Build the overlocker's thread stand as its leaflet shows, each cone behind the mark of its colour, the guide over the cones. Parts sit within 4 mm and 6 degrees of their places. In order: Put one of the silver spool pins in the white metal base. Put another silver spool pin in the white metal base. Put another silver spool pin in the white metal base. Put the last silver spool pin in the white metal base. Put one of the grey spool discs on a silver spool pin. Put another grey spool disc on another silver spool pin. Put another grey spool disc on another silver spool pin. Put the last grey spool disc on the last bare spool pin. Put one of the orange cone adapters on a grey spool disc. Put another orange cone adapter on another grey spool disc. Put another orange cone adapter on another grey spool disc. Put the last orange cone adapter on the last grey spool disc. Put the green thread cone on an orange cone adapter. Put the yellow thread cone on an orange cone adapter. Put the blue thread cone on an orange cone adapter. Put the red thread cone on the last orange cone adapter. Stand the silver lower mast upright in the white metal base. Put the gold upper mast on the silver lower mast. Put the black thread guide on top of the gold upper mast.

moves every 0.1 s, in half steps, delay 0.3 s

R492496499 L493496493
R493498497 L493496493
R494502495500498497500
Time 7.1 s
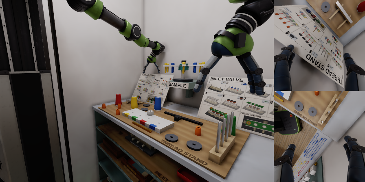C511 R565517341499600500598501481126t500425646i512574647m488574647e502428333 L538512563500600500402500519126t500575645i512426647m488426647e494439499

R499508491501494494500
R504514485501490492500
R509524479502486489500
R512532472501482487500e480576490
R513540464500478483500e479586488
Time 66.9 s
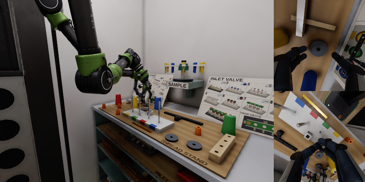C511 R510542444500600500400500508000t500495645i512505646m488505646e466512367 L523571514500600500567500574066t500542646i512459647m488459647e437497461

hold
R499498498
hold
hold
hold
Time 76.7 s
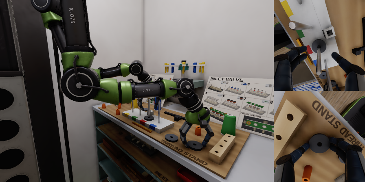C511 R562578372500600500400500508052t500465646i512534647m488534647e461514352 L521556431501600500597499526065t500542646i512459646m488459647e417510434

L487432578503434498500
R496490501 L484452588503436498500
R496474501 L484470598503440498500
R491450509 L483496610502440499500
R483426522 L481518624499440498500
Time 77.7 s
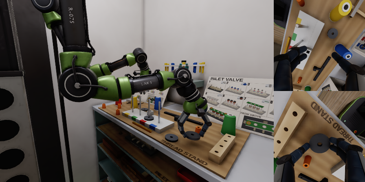C511 R560566375500600500400500508051t500466645i512534646m488534647e460514352 L517541466502600502544497590065t500542646i512459646m488459647e424507439

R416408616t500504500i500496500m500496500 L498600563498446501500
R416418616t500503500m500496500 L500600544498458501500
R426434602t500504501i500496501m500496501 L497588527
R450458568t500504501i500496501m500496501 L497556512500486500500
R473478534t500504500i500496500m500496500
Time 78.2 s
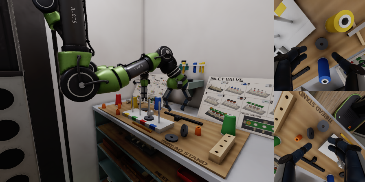C511 R547546395501600500400501508041t500472645i512529646m488530646e459514351 L517559484500600500504500600065t500542646i512459646m488459647e431504446

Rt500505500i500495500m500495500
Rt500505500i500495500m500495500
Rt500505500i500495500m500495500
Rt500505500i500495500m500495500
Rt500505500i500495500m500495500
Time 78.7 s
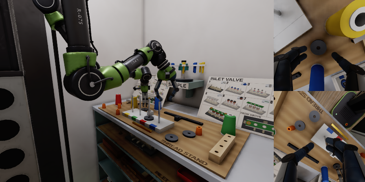C511 R539539407500600500400500508029t500478645i512524647m488524647e462514353 L517568486500600500495500600065t500542646i512459646m488459647e434502447

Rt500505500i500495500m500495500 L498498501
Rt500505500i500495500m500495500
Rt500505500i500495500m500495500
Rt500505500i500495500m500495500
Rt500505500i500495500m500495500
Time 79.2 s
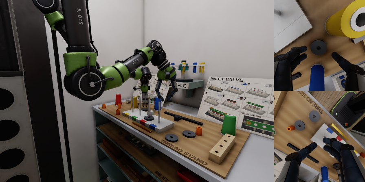C511 R539539407500600500400500508014t500486645i512517647m488517647e462514353 L517568486500600500495500600065t500542646i512459646m488459647e434502447

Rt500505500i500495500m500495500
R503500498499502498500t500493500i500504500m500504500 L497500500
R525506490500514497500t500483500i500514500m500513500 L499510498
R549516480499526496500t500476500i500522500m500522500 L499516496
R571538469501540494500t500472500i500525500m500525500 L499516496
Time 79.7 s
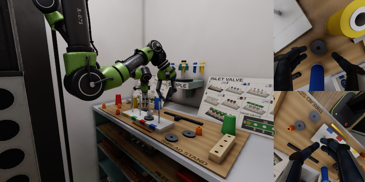C511 R539539407500600500400500508000t500493646i512510647m488510647e462514353 L517568486500600500495500600065t500542646i512459646m488459647e434502447

R584560462503550493500i500520500m500520500
R589586456504560495500
R591602455502566496500
R580606457500566500500
R568600464498558504500
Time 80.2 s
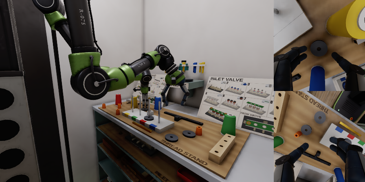C511 R551546402502600501404502529060t500460646i512537647m488537647e466514355 L517571486500600500495500600065t500542646i512459646m488459647e435502447

R547590474499544506500
R528576485500528503500
R511550492
R502526496500506500500
hold
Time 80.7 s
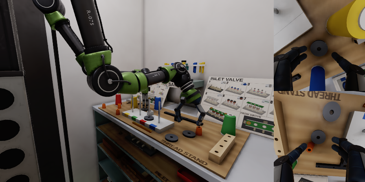C511 R565566394500600500423500564066t500458646i512541647m488540647e476512361 L517571486500600500495500600065t500542646i512459646m488459647e435502447

hold
hold
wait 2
L498498501
hold
hold
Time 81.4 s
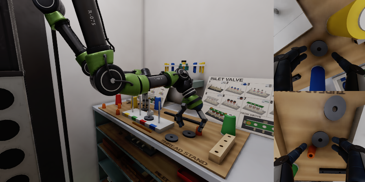C511 R566571393500600500426500567066t500458646i512541647m488540647e478512362 L517571486500600500495500600065t500542646i512459646m488459647e435502447

hold
R497508500
R497520500
R498530501
R498536501
R498532501
R497528500
hold
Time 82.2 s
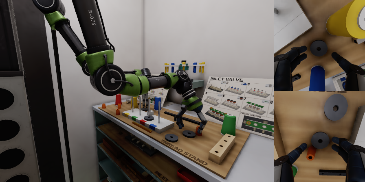C511 R566573393500600500426500567066t500458646i512541647m488540647e478512362 L517571486500600500495500600065t500542646i512459646m488459647e435501447

hold
hold
Rm500501500
hold
hold
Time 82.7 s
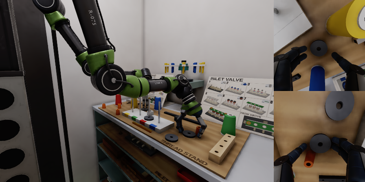C511 R566578394500600500426500567066t500458646i512541647m488541647e478512362 L517570486500600500495500600065t500542646i512459646m488459647e435501447

Rt500505500i500495500m500495500
R497498500
hold
Rt500505500i500495500m500495500
Rt500505500i500495500m500495500
Rt500505500i500495500m500495500
Rt500505500i500495500m500495500
